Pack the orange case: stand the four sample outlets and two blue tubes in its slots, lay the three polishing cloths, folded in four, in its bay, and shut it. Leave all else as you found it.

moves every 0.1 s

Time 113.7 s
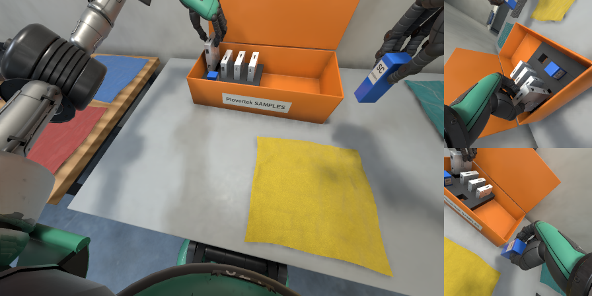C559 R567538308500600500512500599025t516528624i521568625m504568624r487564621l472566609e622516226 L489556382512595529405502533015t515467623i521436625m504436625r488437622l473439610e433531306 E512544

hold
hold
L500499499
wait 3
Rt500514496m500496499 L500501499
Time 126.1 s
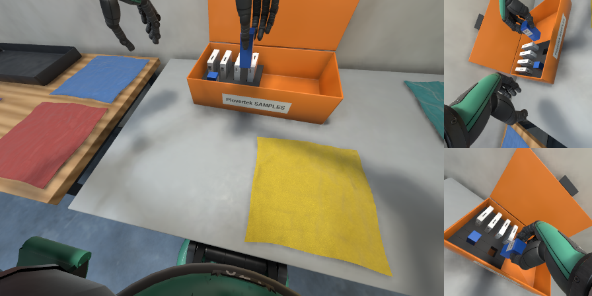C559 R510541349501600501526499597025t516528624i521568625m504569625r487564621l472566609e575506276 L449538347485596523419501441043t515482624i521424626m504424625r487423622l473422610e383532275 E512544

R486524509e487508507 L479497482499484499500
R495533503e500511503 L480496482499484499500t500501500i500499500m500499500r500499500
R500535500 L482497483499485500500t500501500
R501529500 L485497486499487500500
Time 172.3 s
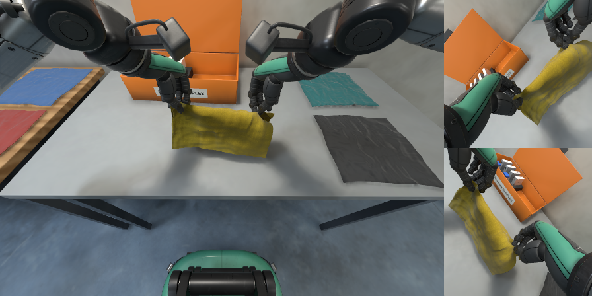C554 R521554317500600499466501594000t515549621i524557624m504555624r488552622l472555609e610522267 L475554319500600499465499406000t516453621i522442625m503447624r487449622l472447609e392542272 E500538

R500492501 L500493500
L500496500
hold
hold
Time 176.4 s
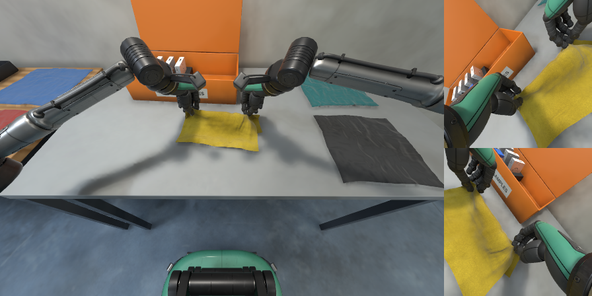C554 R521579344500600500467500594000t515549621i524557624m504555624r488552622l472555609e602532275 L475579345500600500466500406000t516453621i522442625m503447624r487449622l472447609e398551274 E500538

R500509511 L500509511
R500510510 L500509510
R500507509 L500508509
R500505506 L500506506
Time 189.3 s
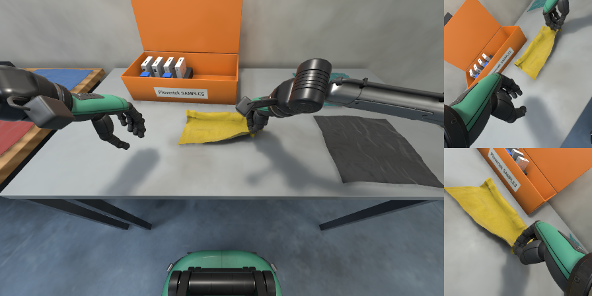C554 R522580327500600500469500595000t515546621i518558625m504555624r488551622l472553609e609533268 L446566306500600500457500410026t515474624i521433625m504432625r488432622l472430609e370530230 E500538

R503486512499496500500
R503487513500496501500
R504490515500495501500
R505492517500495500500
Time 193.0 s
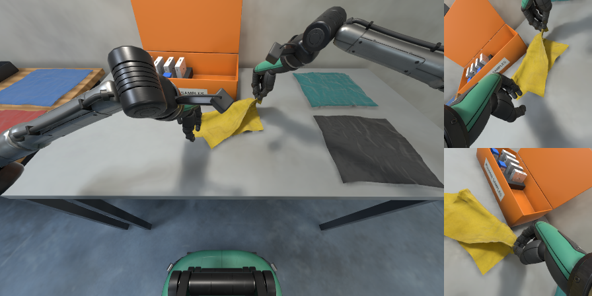C554 R530570354500600499446501584000t515546621i518558625m504555624r488551622l472553609e603531274 L480572316500600501487501401023t515472624i521434625m504433625r488433622l472431609e398552274 E500538

L525515509500493500500
L521519508500494500500
L515521506501495500500
L511521504501495500500
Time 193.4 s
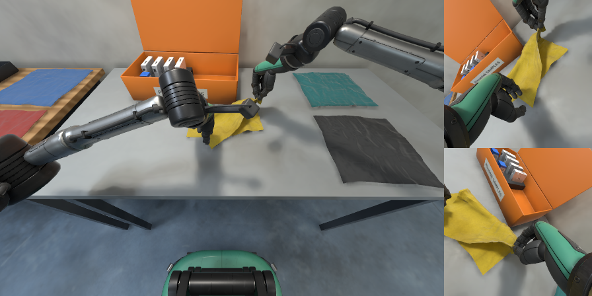C554 R530570354500600499446501584000t515546621i518558625m504555624r488551622l472553609e603531274 L490581320500600501497501400024t515473624i521433625m504433625r488433622l472431609e407556279 E500538

L507516503
L505511502500498500500
L502506501
hold
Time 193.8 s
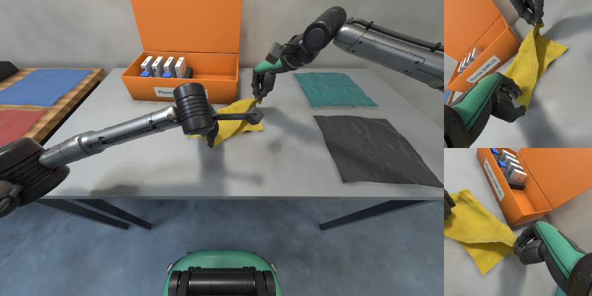C554 R530570354500600499446501584000t515546621i518558625m504555624r488551622l472553609e603531274 L492585321500600501500501400024t515473624i521433625m504433625r488433622l472431609e410558279 E500538

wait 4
L500499500
hold
hold
L500500500
L500503501
L500505501
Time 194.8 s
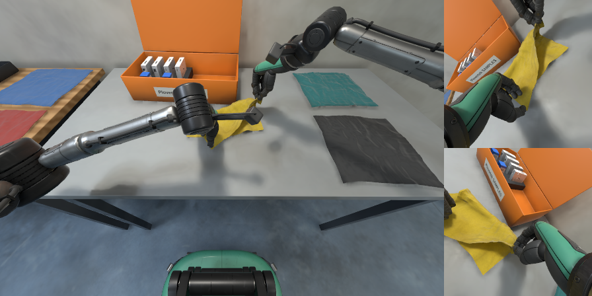C554 R530570354500600499446501584000t515546621i518558625m504555624r488551622l472553609e603531274 L492585321500600501499501400024t515473624i521433625m504433625r488433622l472431609e410558279 E500538

L500505500
L500504500
L500503500
L500503500
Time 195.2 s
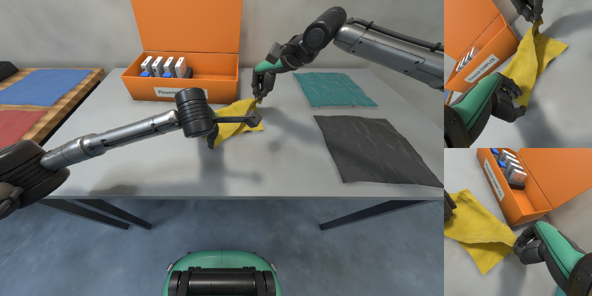C554 R530570354500600499446501584000t515546621i518558625m504555624r488551622l472553609e603531274 L492587321500600501499501400024t515473624i521433625m504433625r488433622l472431609e410559279 E500538

L500503500
L500504499
hold
hold
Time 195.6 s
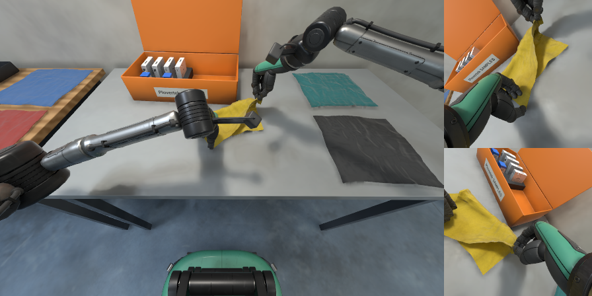C553 R530570354500600499446501584000t515546621i518558625m504555624r488551622l472553609e603531274 L492587321500600501500501400024t515472624i521434625m504433625r488433622l472431609e410559279 E500538

Lt500501501
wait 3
Lt501499500i500502500m500502500r500502500l500502500
L500503500t501490498i500505499r500506500l500506500
Lt502479493i500511497m500505498
Lt503473490i499514496m500507498r500504500l500504500
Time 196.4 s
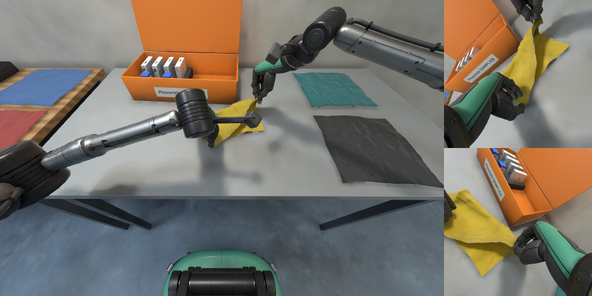C554 R530570354500600499446501584000t515546621i518558625m504555624r488551622l472553609e603531274 L492587321500600501500501400010t515463622i521439624m504436624r488437622l472436609e410559279 E500538

Lt503478491i499512496m500507498r500503500l500502500
Lt502485493i500510497m500506499r500503500l500502500
L499502499t499515506i501495502m500498502r500501500
Lt500512505i500496501r500503500l500503500
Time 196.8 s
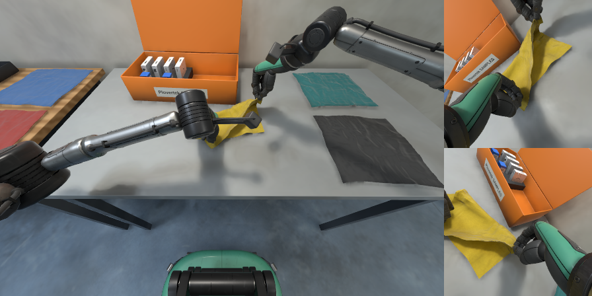C554 R530570354500600499446501584000t515546621i518558625m504555624r488551622l472553609e603531274 L492588321500600501500501400000t516452619i521443624m504443623r488441622l472438609e410560279 E500538

L500503500t501501501i499502500m500500501r500503500l500503500
L500503500t500504502i500500502m500502501r500502500l500502500
Li500499502
Li500497501m500498501r500501500l500501500
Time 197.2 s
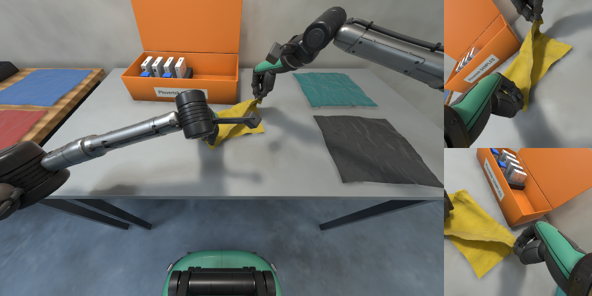C554 R530570354500600499446501584000t515546621i518558625m504555624r488551622l472553609e603531274 L492587322500600502500502400002t516460623i521444625m504443625r488443622l472441609e410560279 E500538

Lt501489496i500504498m500502499r500503500l500503500
Lt503476489i500511495m500506497
Lt504471485i499515494m500508497
R500499500 Li499513495r500501500
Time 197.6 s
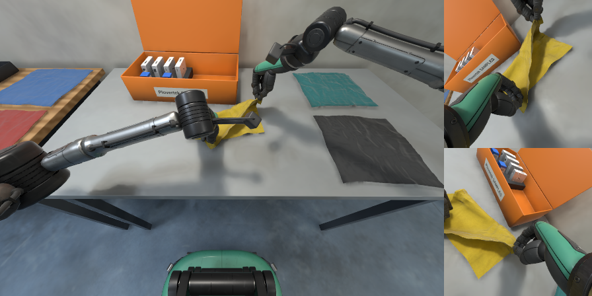C554 R530570354500600499446501584000t515546621i518558625m504555624r488551622l472553609e603531274 L492588321500600501500501400000t515452620i521445623m504447623r488446622l472444609e410560279 E500538

Lt504479488r500501500l500501500
R500500500 L500500500500500500500t501507504i501500501m500501502r500505500l500505500
Lt501506504r500505500
Li500502501m500502501r500506500l501506500
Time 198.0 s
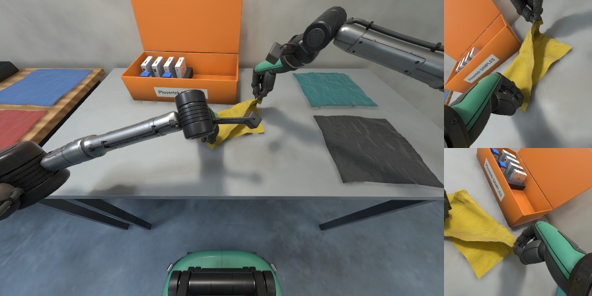C554 R530570354500600499446501584000t515546621i518558625m504555624r488551622l472553609e603531274 L492587321500600502499502400000t515456623i521445625m504448625r487450622l472448609e410560279 E500538

Lt500500502i500503501m500504501
Lt500498501i500503501m500504501
Lt500496500i500505500m500504500
L500501500i500507498
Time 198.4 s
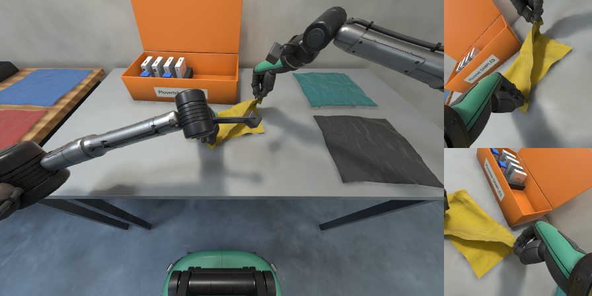C554 R530570354500600499446501584000t515546621i518558625m504555624r488551622l472553609e603531274 L492587322500600502499502400000t515457625i521447626m503451626r487453622l473451609e410559279 E500538

Lt500495499i500506498
L500499499t500498499i500503499m500499499r500497500l499497500
L500498499t501500499i499501499m501498499r500495500l499495500
L500496500t500506499i500495500m500492500r500493499l499489501
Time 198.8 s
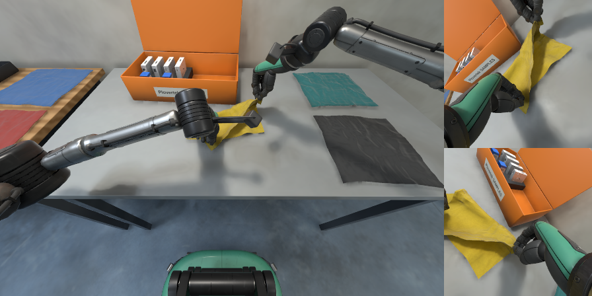C554 R530570354500600499446501584000t515546621i518558625m504555624r488551622l472553609e603531274 L492587321500600501499501400000t515458625i522448626m503450625r488451622l472449609e410559279 E500538

L500496500t500502499i499499499m500497500r500496500l500496500
L500496499t500506500i500494500m500493500r500492500l500494500
L500497498t500502500i500498500m501498500r500496500l501498499
L500498497499500500500t500507500i500493500m500493500r500492500l500494500
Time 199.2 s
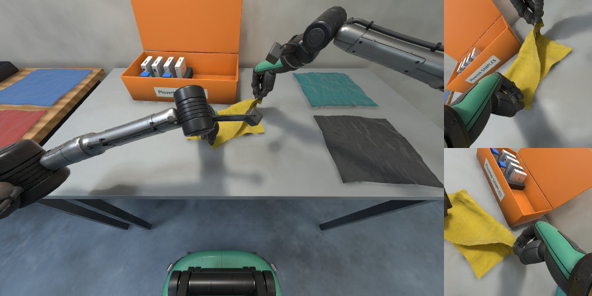C554 R530570354500600499446501584000t515546621i518558625m504555624r488551622l472553609e603531274 L492585321500600502499502400005t515463625i521443626m504443625r488443621l472441609e410559279 E500538

L500499497t500502500i500498500m500498500r500498500l500497500
L500499496499500500500t500507500i500493500m500493500r500493500l500493500
L500500496499500500500t501502500i500498500m500498500r500498500l500498500
L500500497t501507500i500493500m500493500r500493500l500493500
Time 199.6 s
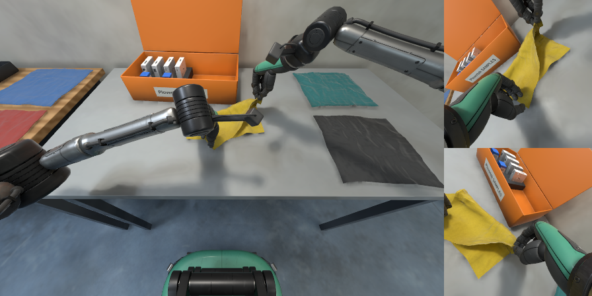C554 R530570354500600499446501584000t515546621i518558625m504555624r488551622l472553609e603531274 L492585320500600500499500400015t515468625i521438625m504438625r487438621l472436609e410559279 E500538

L500500498t500509500i500492500m500492500r500492500l500492500
Lt500508500l500492500
Lr500496500
hold
